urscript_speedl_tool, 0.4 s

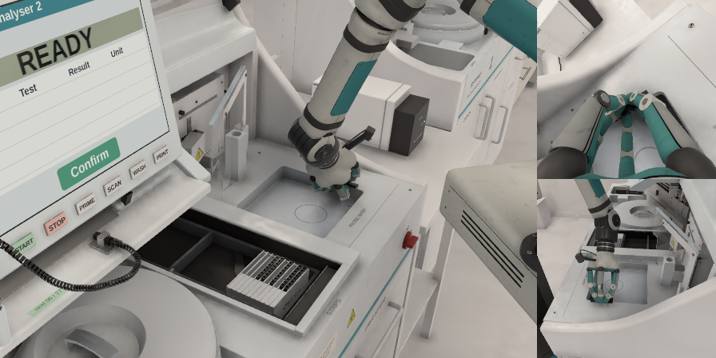R 190 741 1232, 35 70 62, -35 71 -61, 22, tips 0 -9 145, 10 -3 149, 13 20 146, -13 20 146, -10 -2 148. Camera 792, 2 52 85, 100 -4 0

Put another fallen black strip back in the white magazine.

speedl(in_tool([0.002, -0.014, -0.037, -0.20, 0.00, 0.00]), a=5)
rq_move(247)
set_thumb([0.000, 0.000, 0.000])
set_index([0.000, 0.000, 0.000])
set_middle([0.000, 0.000, 0.000])
set_ring([0.000, 0.000, 0.000])
set_little([-0.005, 0.001, 0.002])
